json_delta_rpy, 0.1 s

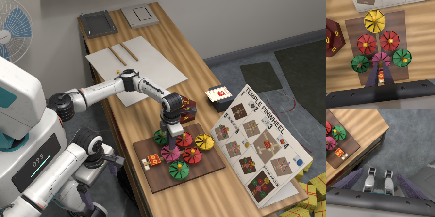R 372 32 236, 0 0 -100, 0 -100 0, 128. L 459 385 99, 0 0 -100, 73 -68 0, 15. Base. Camera 782 -337 1160, -31 62 -73, 90 44 0

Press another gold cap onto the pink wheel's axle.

{"left": {"grip": 0.00}}
